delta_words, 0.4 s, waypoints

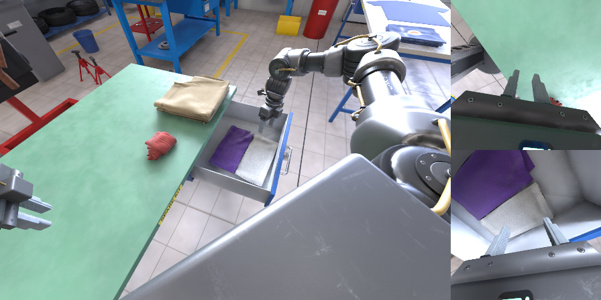R 190 584 560, -6 99 -12, 72 13 69, 70. L -377 364 97, 0 100 0, -50 0 87, 28. Base. Head -30 54. Camera 1365, 0 81 59, 100 0 0

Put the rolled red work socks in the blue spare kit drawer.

R left 23 up 21 near 21 tipaway 2 cw 20 tipright 3 open 5 L right 0 B500500500
